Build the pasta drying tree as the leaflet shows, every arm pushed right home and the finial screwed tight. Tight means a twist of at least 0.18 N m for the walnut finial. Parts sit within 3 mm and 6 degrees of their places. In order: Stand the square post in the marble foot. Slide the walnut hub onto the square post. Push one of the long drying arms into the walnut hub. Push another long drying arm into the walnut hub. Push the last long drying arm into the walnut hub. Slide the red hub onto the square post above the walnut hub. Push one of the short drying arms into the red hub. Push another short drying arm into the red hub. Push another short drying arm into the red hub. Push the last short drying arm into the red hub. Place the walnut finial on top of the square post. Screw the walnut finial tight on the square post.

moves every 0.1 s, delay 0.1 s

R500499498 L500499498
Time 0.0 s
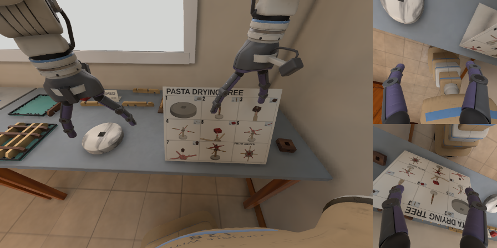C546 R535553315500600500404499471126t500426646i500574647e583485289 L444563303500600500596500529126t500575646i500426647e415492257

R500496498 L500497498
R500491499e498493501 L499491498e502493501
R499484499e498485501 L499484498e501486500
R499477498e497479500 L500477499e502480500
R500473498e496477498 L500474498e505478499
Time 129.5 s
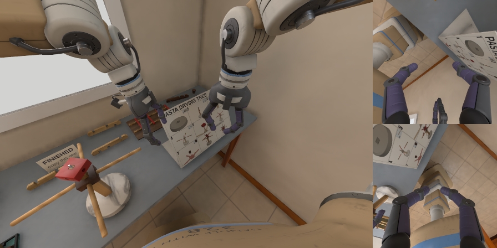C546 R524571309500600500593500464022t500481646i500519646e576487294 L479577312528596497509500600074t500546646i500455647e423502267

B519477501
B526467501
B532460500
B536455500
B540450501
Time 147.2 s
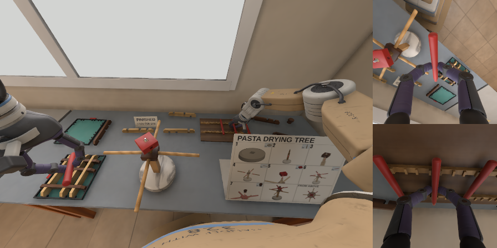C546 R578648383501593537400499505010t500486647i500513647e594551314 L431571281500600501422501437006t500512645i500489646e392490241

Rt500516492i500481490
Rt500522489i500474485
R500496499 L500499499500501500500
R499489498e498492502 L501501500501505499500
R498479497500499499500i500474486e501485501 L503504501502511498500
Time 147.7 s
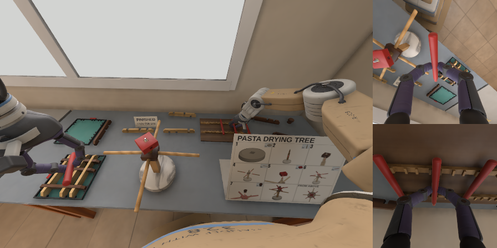C546 R578647383501593537400499505007t500488646i500511646e594551314 L431571281500600501421501438006t500512645i500489646e392490241

R491467494498494498500e504482499 L506508503505521497500
R482460489496487497500e504480498 L508512506507529496500
R469462481494478496500e497476502 L510514507508534496500
R458469475492471495500e487477505 L511515508509536496500
R451471471491465494500 L511516508511538496500
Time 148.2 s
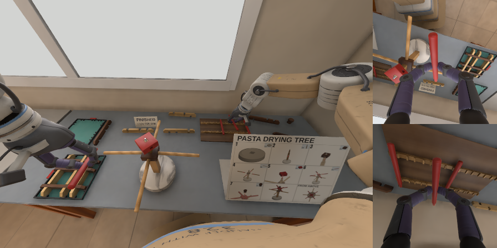C546 R568631377497595532402504481006t500488646i500511646e596540313 L435577285509599509402510481006t500512645i500489646e389494242

R450473470491464495500 L511515508512537497500
R449473469492463496500 L512515508513537499500
R449474469493462497500 L512515508514536500500
R450474469493462499500 L511515507514534500500e493513506
R450474469493462501500 L510513507513531500500e494512505
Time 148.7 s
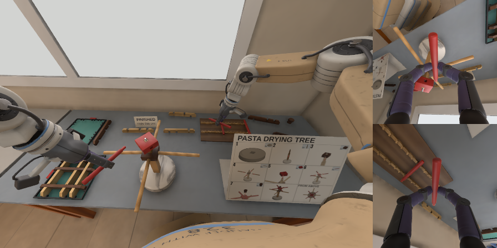C546 R542617362489598515436504424006t500488646i500511646e587529316 L442586290522596520414509549006t500512645i500489646e384501245

R449474469494462502500 L507509505511523501500
R449474469495462503500 L504506503508515501500
R450474470496463505500e466483499 L502502500504507500500
R450474470496463506500
R450474469497463507500
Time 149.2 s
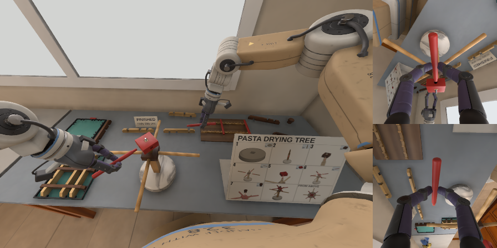C546 R515604346481598496499495400006t500488646i500511646e572519316 L445590292528593525433500574006t500512645i500489646e383505247

R451475470497464509500 L500498499500500500500
R452475471498464510500
R457477473499468510500 L501499499
R466482479499475509500
R479488486499484506500
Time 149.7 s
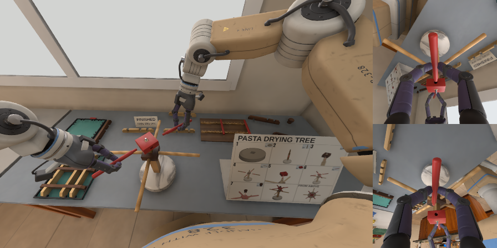C546 R490592331474594478559498419006t500488646i500511646e556513314 L446590293528593525433500574006t500512645i500489646e383505247

R490494492500492504500
hold
R502499499
Rt500519491i500473485
hold
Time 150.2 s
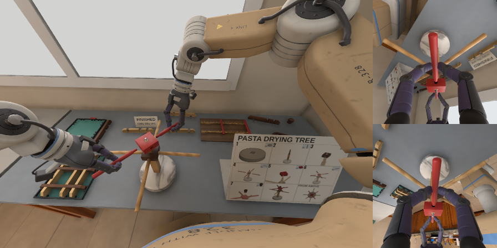C546 R486590329472593475567500426006t500488646i500511646e552512312 L446590293528593525433500574006t500512645i500489646e383505247

hold
R502499499
R503500499
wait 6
R500499498 L502498500
R499499497 L503498501
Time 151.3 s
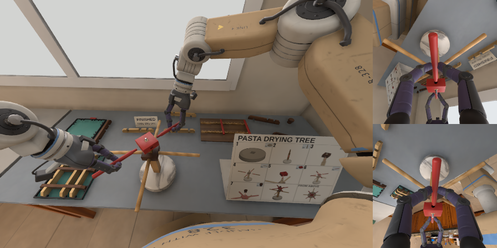C546 R486590329472593475567500426006t500488646i500511646e552512313 L446590293528593525433500574006t500512645i500489646e383505247

R498498497 L504499502
R497498497 L505499502
R497499497500499500500 L505498502
R497499496 L505498502
R498499495 L504499502
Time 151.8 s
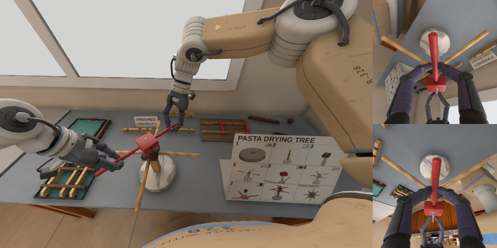C546 R484590328472593475568500426006t500488646i500511646e551512312 L447590294528593525433500574006t500512645i500489646e384505249

R498499495 L504499502
R498499496 L505498502
R497498495 L505498503
R497498495 L505499503
R497499495 L505499502
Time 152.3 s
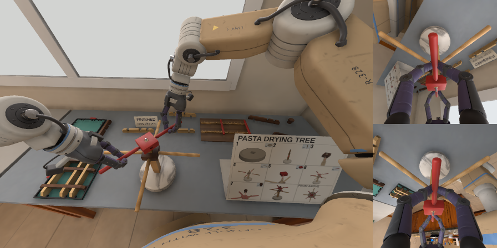C546 R482590326473593475568500426006t500488646i500511646e550512312 L449590296528593525433500574006t500512645i500489646e386505251

R497499495 L505498502
R497499495 L504498502
L503499502
L503499501500500500500
R501499499 L501499499
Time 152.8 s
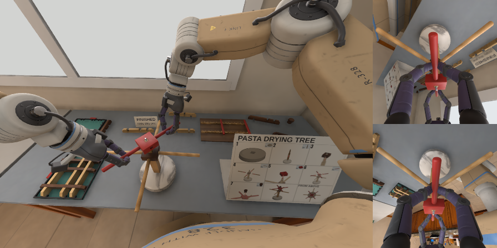C546 R481590325473593475568500426006t500488646i500511646e549513312 L451590297528593525433500574006t500512645i500489646e388505252

hold
hold
L501498499
Lt500483492i500528485
hold
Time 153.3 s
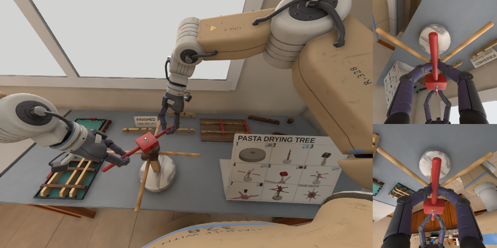C546 R481590325473593475568500427006t500488646i500511646e549513312 L450590297528593525433500574006t500512645i500489646e388505252

R501498498
R500498498 L502499500
R499499497
L503499500
R500499497
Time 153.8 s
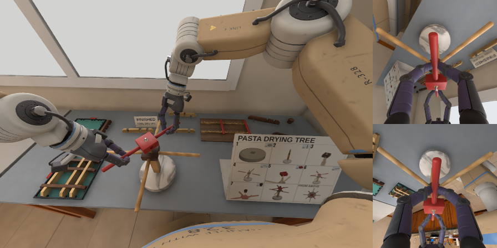C546 R481590325473593475568500426006t500488646i500511646e549513312 L450590297528593525433500574006t500512645i500489646e388505252

hold
hold
R501500498498500502500 L501500499502500498500
R502501499497500503500 L500500498503500497500
R502501499 L500500498
R502500499499500501500 L501499499501500499500
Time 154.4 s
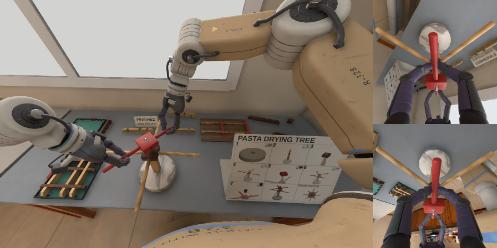C546 R481590325471592473568500426006t500488646i500511646e550514313 L450591297530592527433500574006t500512645i500489646e386506251

L501499499
R501499499
Rt500514494i500479489 Lt500487494i500521489
Rt500505498i500492497 Lt500495498i500508497
Rt500499500i500501500 Lt500501500i500499500
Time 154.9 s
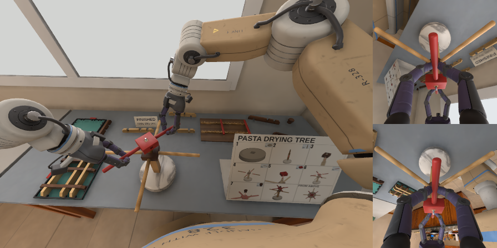C546 R481590325470591472568500426007t500488646i500511646e550514313 L450591297531591528433500574007t500512645i500489646e385507251

Rt500497500i500503500 Lt500503500i500497500
Rt500495500i500505500 Lt500505500i500495500
Rt500494500i500506500 Lt500506500i500494500
Lt500504500
Rt500498500
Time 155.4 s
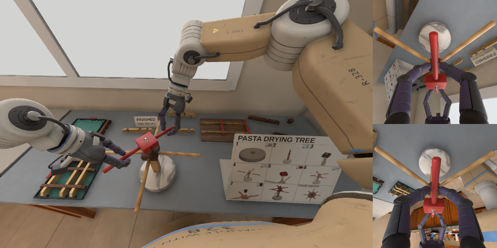C546 R481590325470591472568500426019t500481646i500517647e550514313 L450591297531591528433500574019t500519646i500483646e385507251

R502498499i500501500 L501498498
R503492501 L499492497
R505483503 L497483495
R510473505500502499500 L496473494
R516467507500506498500 L496467494
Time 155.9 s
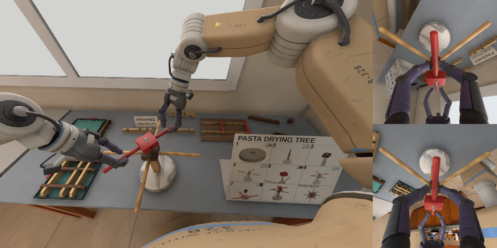C546 R482586326470591472567500426022t500480646i500519647e551512312 L449586295531591528433500574022t500520646i500481647e384505249

R527474511500513495500 L498473496
R537486516500519492500 L500483498
R544501520500524491500 L501492500
R548512521501527491500
R549521521501528491500
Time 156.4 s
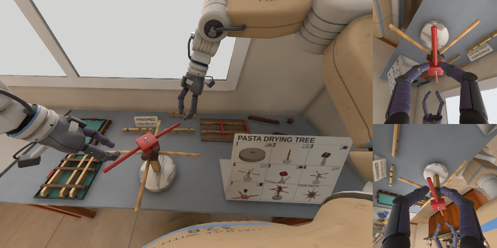C546 R500579335473594482540494408022t500480646i500519647e561506311 L448576295531591528433500574022t500520646i500481647e383501243

R548526520501527492500
R548529520502527493500
R548529521503528493500
R547529520503528494500
R548529521503529495500e525516501
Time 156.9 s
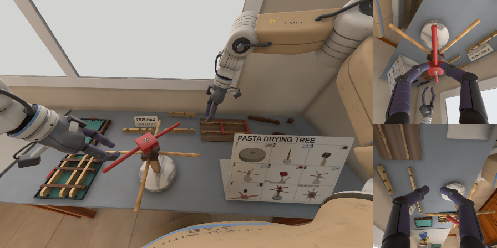C546 R525594347480598497488494401022t500480646i500519647e578513313 L448576295531591528433500574022t500520646i500481647e383501243

R546528521503528496500e523515499
R546528520504528497500
R546528520505528498500
R546528520505528499500
R547529521505528500500
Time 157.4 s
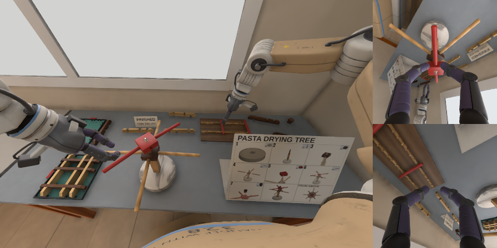C546 R551610359487599511440501420022t500480646i500519647e592523312 L448576295530591528433500574022t500520646i500481647e383500243

R546529521506528500500
R547529522506529501500
R546528521507528502500
R545528521508527502500e511520496
R546528521508528503500e508519498
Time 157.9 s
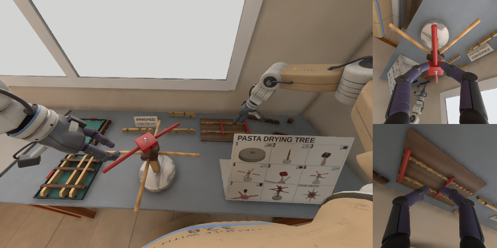C546 R576626371495597525408505461022t500480646i500519647e602534310 L448576295530591528433500574022t500520646i500481647e383500243

R544527521508527504500
R540524519508524505500
R530518514506518504500
R519511509505512502500
R508504504503506501500
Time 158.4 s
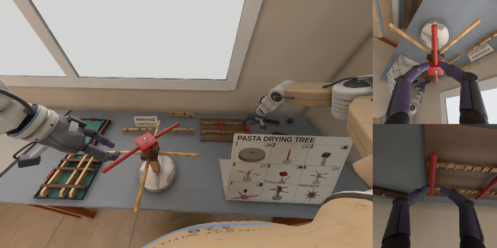C546 R597640381501593536400500502022t500480646i500519647e605545308 L448576295530591528433500574022t500520646i500481647e383500243

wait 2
R499498499
hold
R499498499
hold
L499498498
hold
L499499498
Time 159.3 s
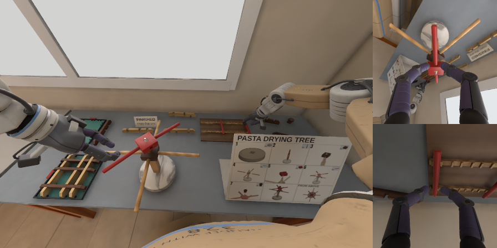C546 R598641382502593537400500505022t500480646i500519647e605547308 L448576295530591527433500574022t500520646i500481647e383500243

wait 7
R498497498
hold
R499497499
hold
hold
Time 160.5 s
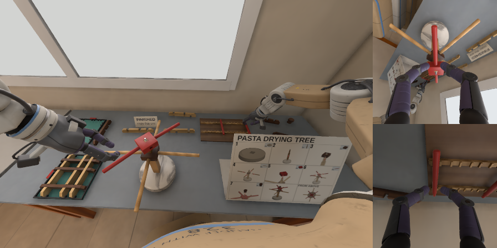C546 R598640382502593537400500505022t500480646i500519647e605547308 L448576295530591527433500574022t500520646i500481647e383501243

R499501499t500501500i500498500
R499505499i500499500
R499511499
R499514499
R499511499
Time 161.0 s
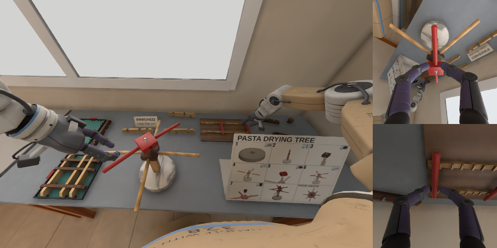C546 R598644382502593537400500505020t500481646i500518647e604549309 L448576295530591528433500574022t500520646i500481647e383500243

R500507498
R499503498
hold
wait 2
Rt500505500i500495500 Lt500498500i500504499
Lt500493498i500511496
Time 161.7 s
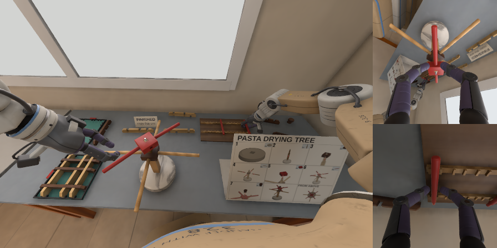C546 R598648382502593537400500505020t500481646i500518647e602551309 L448576295530591527433500574022t500520646i500481647e383500243

Rt500505500i500495500 Lt500497499i500505498
Rt500505500i500495500 Lt500501501i500497501
Rt500501500i500495500
Rt500504498i500494497
Rt500511495i500484492 Lt500501500
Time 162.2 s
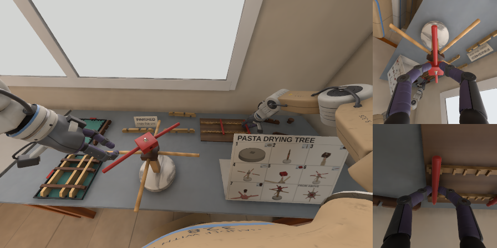C546 R598648382502593537400500505010t500487647i500513647e602551309 L448576295530591527433500574017t500517646i500484646e383500243

Rt500519491i500475486
R500493498t500519490i500474486 L495499500499498501500
R500484498t500519490i500474486 L487499504498493501500
R497471496 L474498510497485501500e499498497
R492458491499500500500t500518491i500473486 L460498517495476502500e499498497
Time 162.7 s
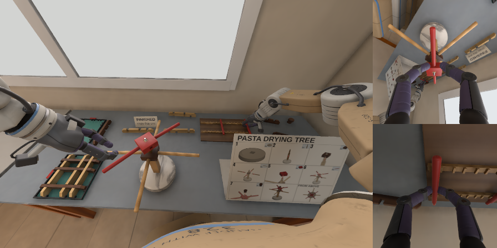C546 R598645382502593538400500505007t500488645i500511646e603550309 L445576296528592527430501571020t500518646i500482646e383500243

R484451483497500500500 L450498521494470502500e501499500
R476451475496499500500 L446499523494467502500
R471451469495499500500 L443498525495465503500
R469453467494500500500 L443499524497465503500
R469453467494500500500e496473499 L443499525499465504500
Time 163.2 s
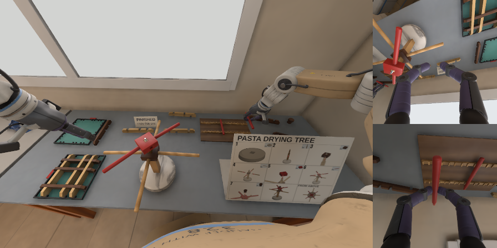C546 R589622373501594534400500504006t500488645i500511646e611537304 L420576308511595528404504526020t500519646i500482646e382500242

R468453466494500500500 L444499525500465504500
R469454466494500500500e488468501 L445498524501466504500
R468454466494500500500e483460500 L444498524503465504500
R469454467493500500500e479454497 L445499523505466504500
R469454467493501500500e477453494 L447499523506468504500
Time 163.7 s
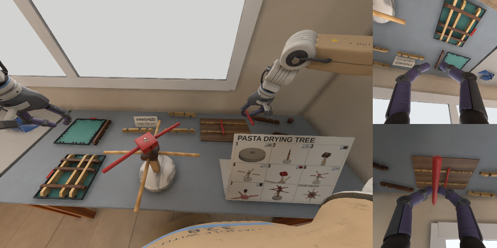C546 R572598356501597526400500504006t500488645i500511646e609520302 L390576321489596527407499463020t500519646i500482646e387502249

R469454466494501500500e476457492 L455499519505473504500
R468455465494500500500e474459489 L468499514505480503500
R467462464493500500500e474465490 L483499507504489502500
R464470461493500500500e472469491 L493499502502495502500
R461482458493500500500e472475493
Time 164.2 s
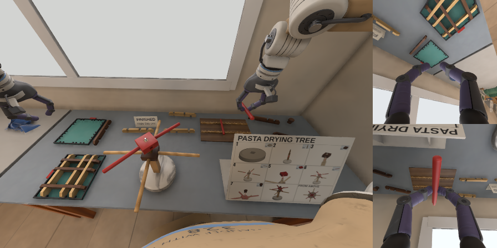C546 R555576338501599517400500505006t500488645i500511646e599498296 L370576330474593525430500428020t500519646i500482646e393507258

R458492457492500501500e472484499 L500499499
R457497456492500501500e472490504
R459499456492500501500e472494505
R465500462493500501500e475496505
R475500473494500501500
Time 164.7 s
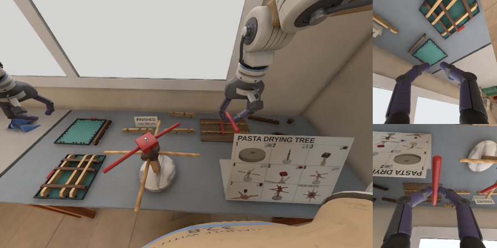C546 R534571317501600506400501505006t500489645i500511646e585489295 L369576331472593526431500427020t500519646i500482646e393508259

R485499483
R494499492
hold
hold
hold
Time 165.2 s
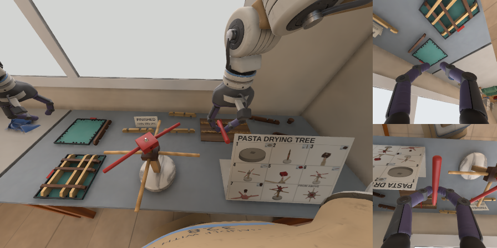C546 R527571309500600501400500505006t500489645i500511646e580489296 L369576331472593526431500427020t500519646i500482646e393508259

hold
hold
R502500499 L502498498
hold
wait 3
B500497495
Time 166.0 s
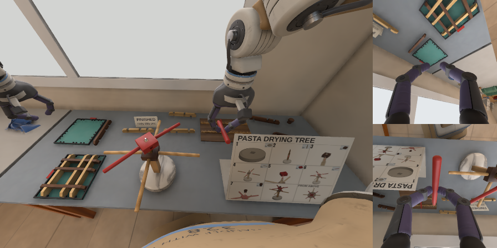C546 R527572309500600500400500505006t500489645i500511646e580489296 L369576331472593526431500427020t500519646i500482646e393507259

B500493485
B500487474
B499482464
B499478454
B499474445
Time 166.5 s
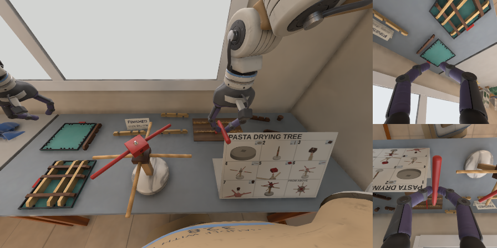C546 R527572309500600500400500505006t500489645i500511646e581489296 L370576331473593526431500427020t500519646i500482646e394507259

L501499498 B499469437
B498466432
B497463426
B497461421
B498461420
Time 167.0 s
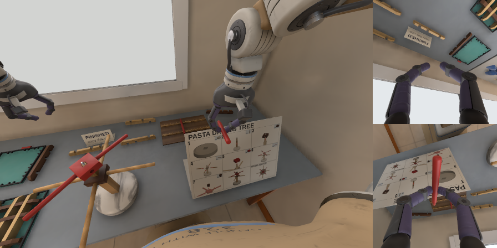C546 R527572309500600500400500505006t500489645i500511646e581489295 L370576331473593526431500427020t500519646i500482646e394507259

B498461419
B497461419
B497462422
B497463425
R501499498 B498466431
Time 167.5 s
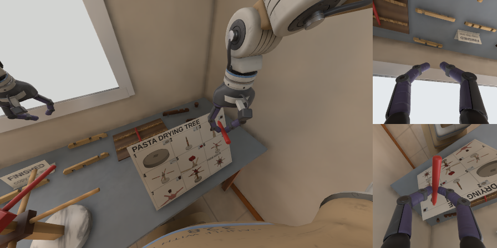C546 R527572309500600500400500505006t500489645i500511646e581489295 L370576331472593525431499427020t500519646i500482646e393507258

B499470439
B499473446
B499477454
B499482464
B499488476
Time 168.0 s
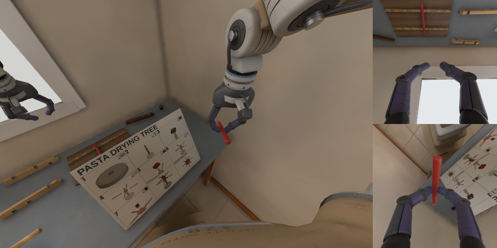C546 R527572309500600500400500505006t500489645i500511646e580489295 L369576331472593525431499427020t500519646i500482646e393507259

B500493486
hold
hold
hold
hold
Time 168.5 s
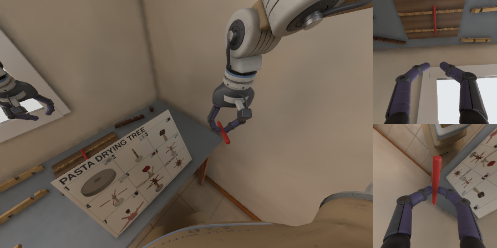C546 R527572309500600500400500505006t500489645i500511646e580489296 L369576331472593526431499427020t500519646i500482646e393508259

hold
L501506498
L500516498
L500530498
L500542498
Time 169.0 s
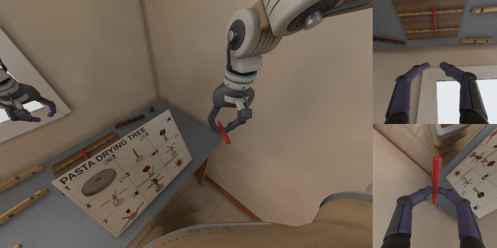C546 R527572309500600500400500505006t500489645i500511646e580489296 L369579331472593526431500427020t500519646i500482646e392509259

L500550498
L500553498
L500553497
L500555497
L499555498501499500500
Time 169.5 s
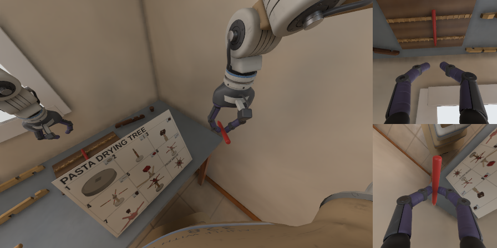C546 R527572309500600500400500505006t500489645i500511646e580489296 L369606331472593525431499427020t500519646i500482646e387523261

L500554498
L500551498e503541506
L500547498e504543506
L499534498e504534503
L500521498e504521502
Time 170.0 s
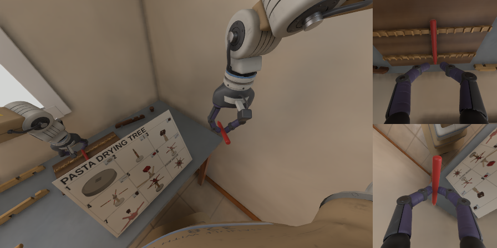C546 R527572309500600500400500505006t500489645i500511646e580489296 L369635330472593525432500427020t500519646i500482646e387543264

L501509498
L501502499
hold
hold
hold
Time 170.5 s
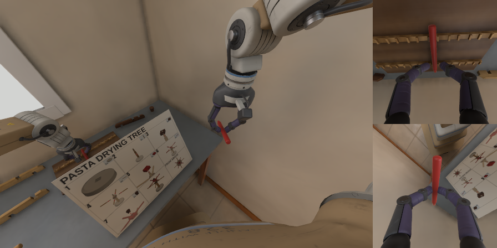C546 R527572309500600500400500505006t500489645i500511646e580489296 L368641330472593526432500427020t500519646i500482646e387548264

hold
L502497499
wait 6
L501502498
L501505498500499500500
L501510498
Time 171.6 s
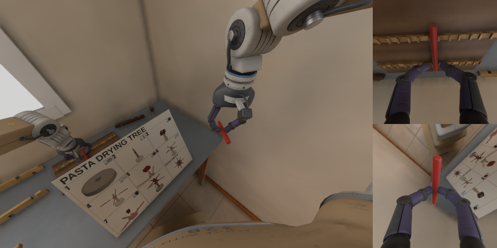C546 R527572309500600500400500505006t500489645i500511646e580489296 L369641330472593526432500427020t500519646i500482646e388548265

L502513498
L501512498500500500500
L501507499
L501503499
L501500498500500500500
